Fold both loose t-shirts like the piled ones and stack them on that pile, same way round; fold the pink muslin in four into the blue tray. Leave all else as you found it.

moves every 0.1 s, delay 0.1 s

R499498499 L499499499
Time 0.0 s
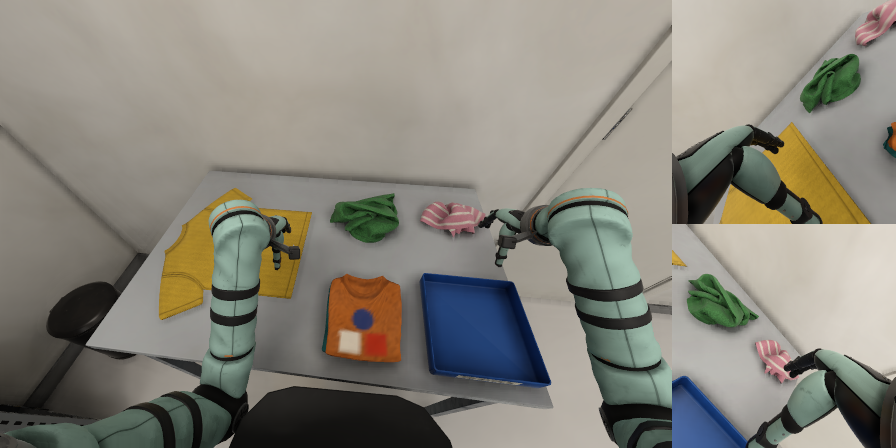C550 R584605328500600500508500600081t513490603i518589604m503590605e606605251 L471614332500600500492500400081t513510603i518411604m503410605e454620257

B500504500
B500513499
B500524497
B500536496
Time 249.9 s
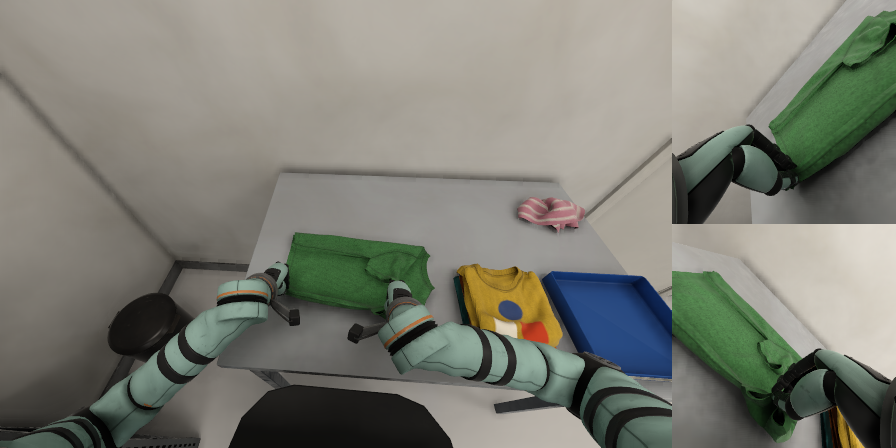C550 R531628301502600508523492597000t514538601i518545604m504546604e595606261 L471635315500600508489508401000t512467604i517457606m503459606e412616246

R502494508497498501500 L501496503497501500500
R502493514496497501500e506486515 L501495506496501500500
R502492517495496501500e507483518 L501495508495500501500
R503492520494495501500 L501496509494500501500
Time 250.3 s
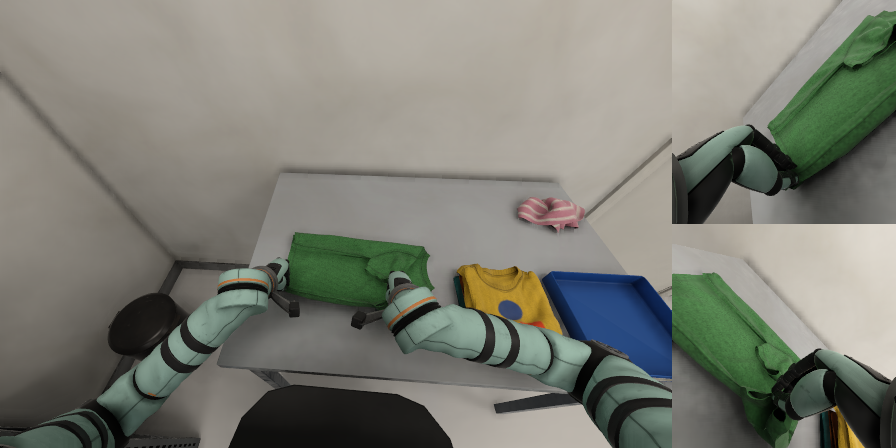C550 R531626305501600503519497598000t514538601i518545604m504546604e597603265 L471634318500600503488503401000t512467604i517457606m503459606e413616249

R503493521493495502500i499493497 L501496509493500501500
R503495521493495501500 L502496509493500501500
R503497522493495501500 L502497509493500501500
R504499523493495501500 L501499509493501501500
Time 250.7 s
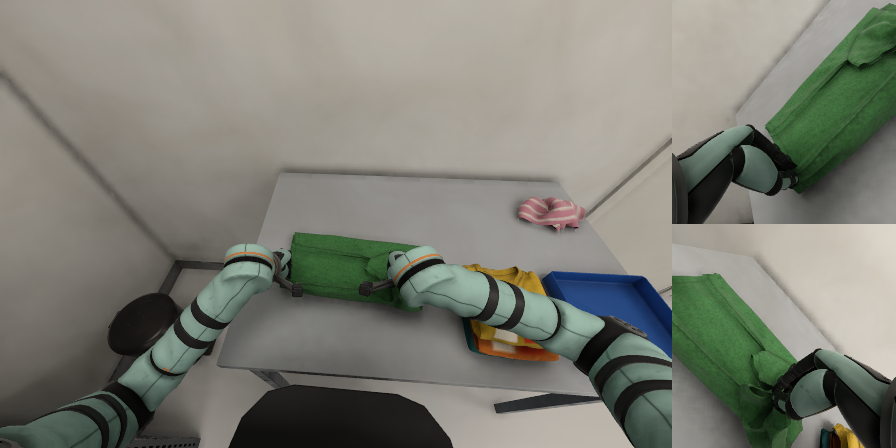C550 R532624315500600492512508599000t514538601i517545604m504546604e599595272 L472633321499600492488492401000t512467604i517457606m503459606e418617255

R504502523493494501500 L501500510493501501500
R503505522493494501500 L502501510493500501500e508496517
R503507521493495501500 L502502508492500501500
R502509518493494501500 L501502507492500501500
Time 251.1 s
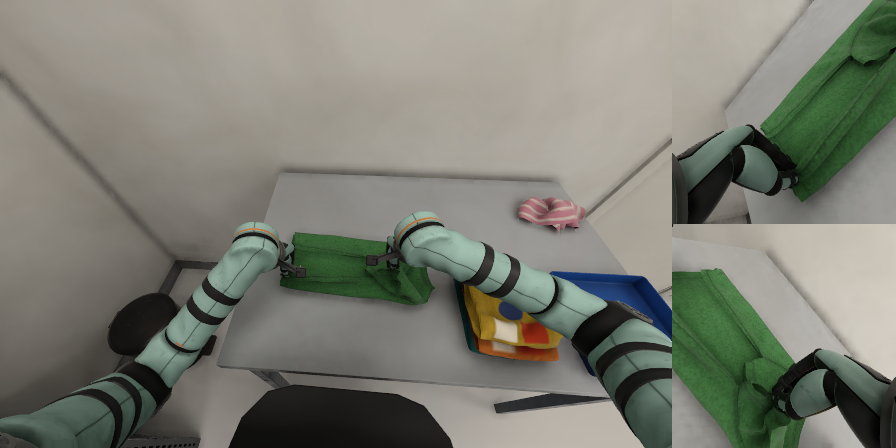C550 R534626325500598480503520598000t514538601i517545604m504546604e599591276 L472634326497598480488480403000t512467604i517457606m503459606e423616262

R502512514492493500500 L501503506492501501500
R501513511492494500500 L500505505492501501500
R500514508493495500500 L500505504492500501500
R500512505495495499500 L500504502494500501500
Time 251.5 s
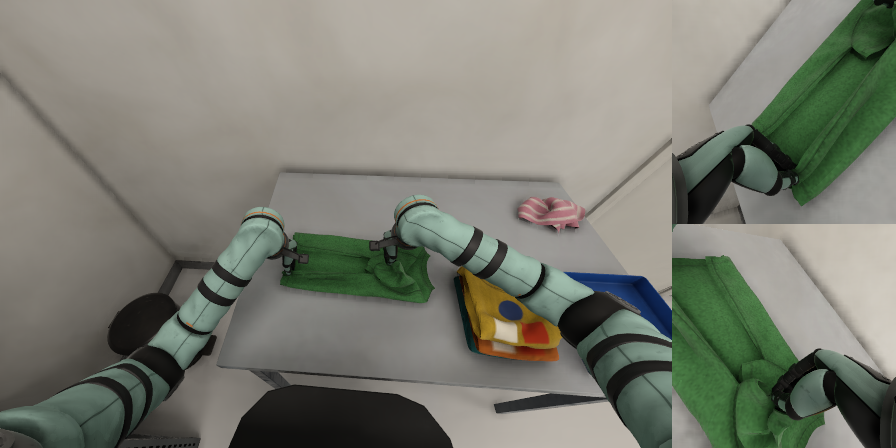C550 R535632331502595467494533594000t514538601i517545604m504546604e596590279 L472636328495595468487467406000t512467604i517457606m503459606e426614267

R500508503496496500500 L500503501496500501500
R501503501
R500500499500500500500
hold
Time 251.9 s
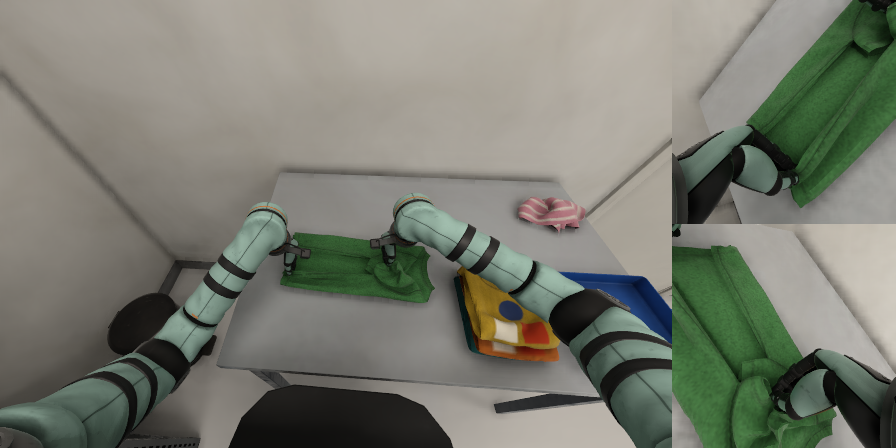C550 R535635332504593463490537592000t514538601i517545604m504546604e594590280 L473637328494593463488462408000t512467604i517457606m503459606e428614269

R500498499
hold
hold
R500499501
R501499504499500500500 L500499500499500500500
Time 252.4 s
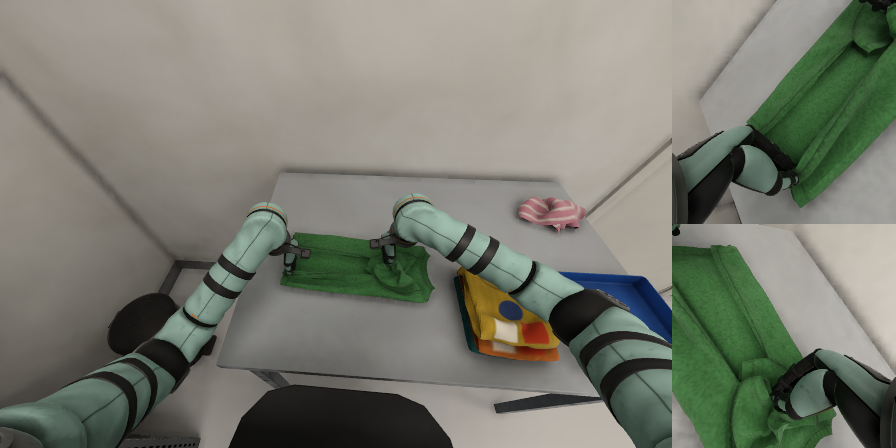C550 R535635332504593463490537592000t514538601i517545604m504546604e594590280 L472637329494593463488462408000t512467604i517457606m503459606e428614269

R501498507497500499500 L500500501498500500500
R501499509497500499500 L501500502498500500500
R501499510497500500500 L501499502498500500500
R501499509497500500500 L500499501498500500500
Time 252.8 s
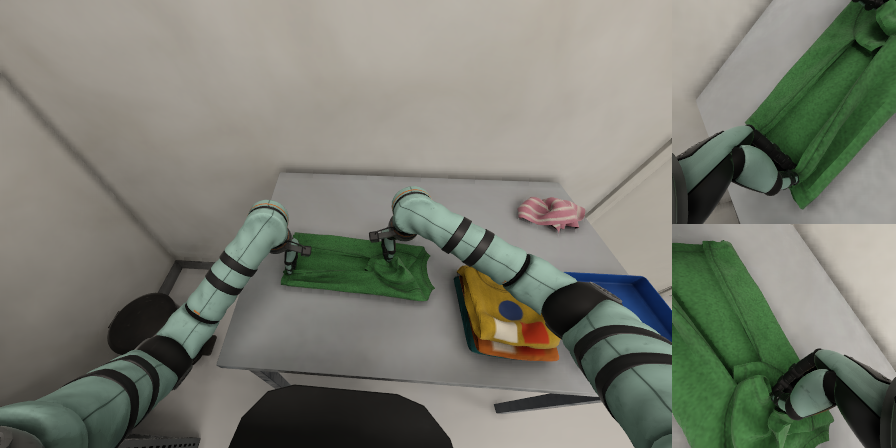C550 R535636336504591459490541591000t514538601i517545604m504546604e592589282 L473638329494592460488460409000t512467604i517457606m503459606e429613270

R501499506 L500499501498500501500
R501498504 L500499500
R500498502500500500500
hold
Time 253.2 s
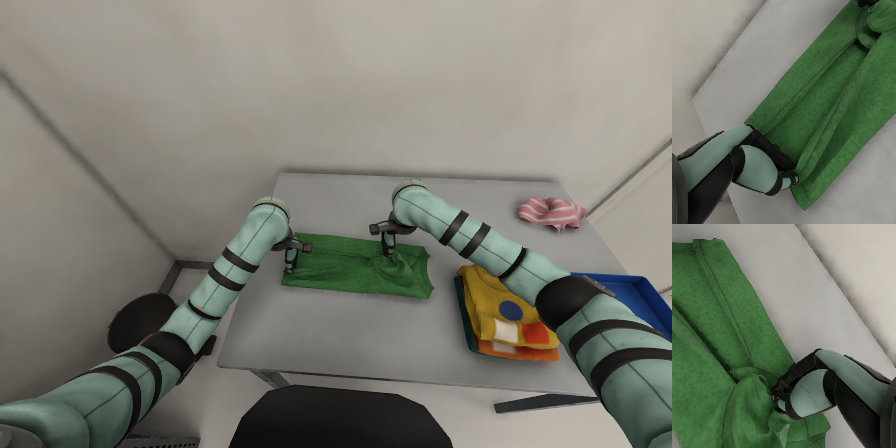C550 R536635339504590457490543590000t514538601i517545604m504546604e590588284 L473638330493591458488458410000t512467604i517457606m503459606e430612272

hold
hold
R500497495501500500500
R500495490502501500500
R499493486504502500500
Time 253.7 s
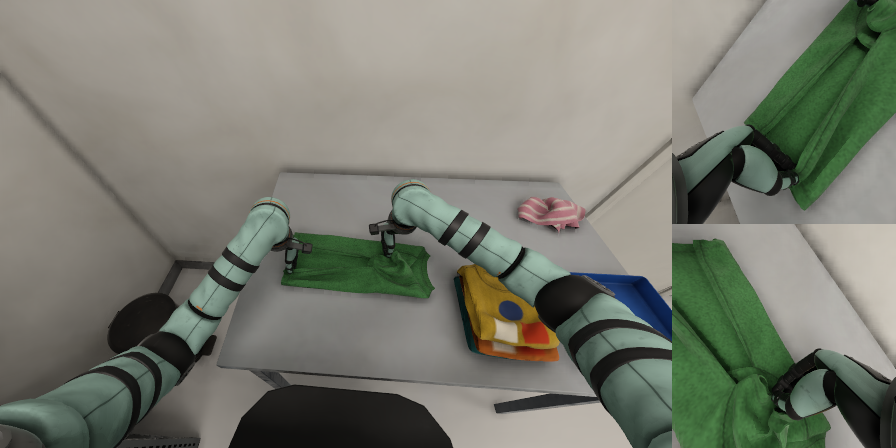C550 R536635338505590457490543590000t514538601i517545604m504546604e590588284 L473638330493591458488458410000t512467604i517457606m503459606e430613272

R498492484505502501500
R498491482506502501500
R497490479506502500500
R497490476507502500500
